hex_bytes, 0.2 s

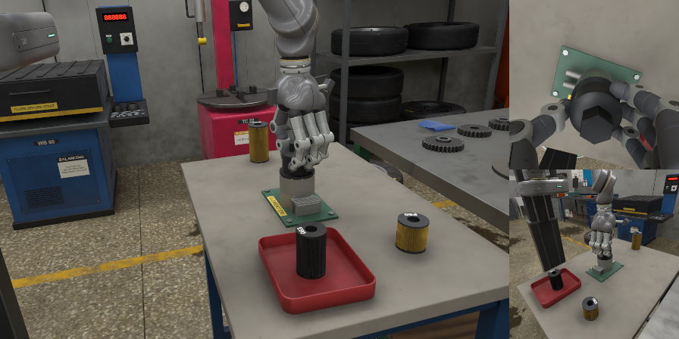R 76 309 836, 0 100 0, 52 0 -85, 57, tips 0 -39 175, 30 28 176, 0 41 178, -30 29 177. Camera 429, -2 38 93, 100 5 0

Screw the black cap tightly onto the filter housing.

80A7FC8017F97EAD29B9F800800800800800800800800800800800800
